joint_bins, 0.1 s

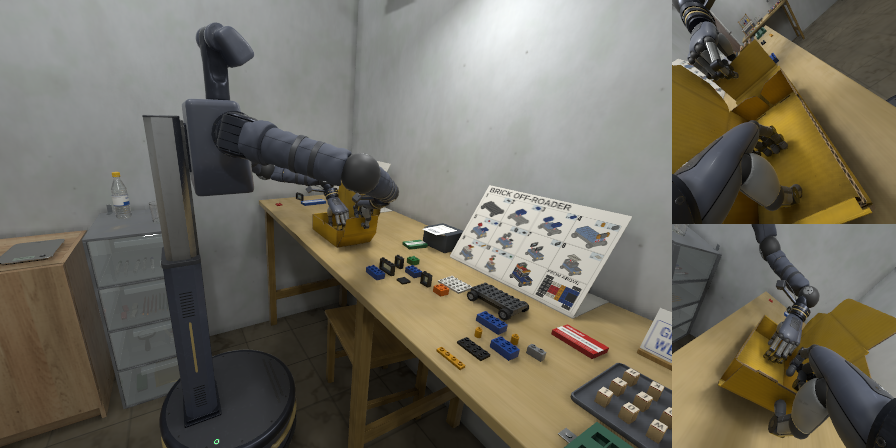R joints 73 48 -96 90 133 -41 -75, 512 -114 101, 3 28 -96, 7 96 29, 22, tips 16 21 107, 17 73 107, 6 44 74, -10 40 66, -21 39 59. L joints 47 33 -64 85 82 -60 -49, 505 78 17, 1 0 -100, -7 100 0, 56, tips 16 -11 124, 21 -82 125, 4 -84 125, -13 -86 122, -28 -88 109. Torso joints 808. Base. Camera -94 -1082 477, 44 84 -32, 89 -45 3

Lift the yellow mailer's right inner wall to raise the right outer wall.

133 123 125 132 121 133 141 58 128 128 128 128 128 128 128 128 128 128 128 128 128 128 128 128 128 128 128 128 128 128 161 128 128 128 128 128 128 128 128 128 128 128 128 128 128 128 128 128 128 128
